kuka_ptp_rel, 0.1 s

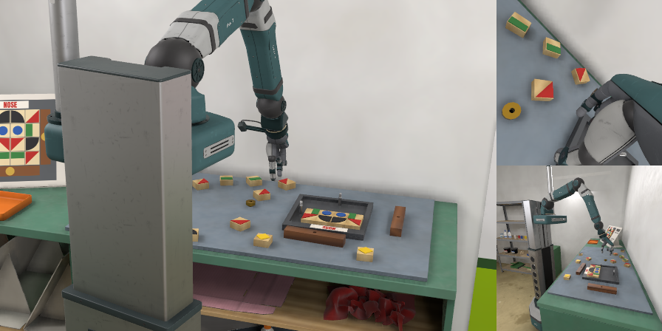R joints -5 63 93 -4 -9, 629 61 119, -15 -11 -98, 96 21 -17, 35, tips 15 12 124, 15 81 126, 7 44 74. Torso joints 869. Base. Camera -1081 -833 821, 82 47 -33, 51 -86 2

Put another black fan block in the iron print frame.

PTP_REL {A1 -2.25, A2 -0.26, A3 -0.28, A4 -0.91, A5 3.53}
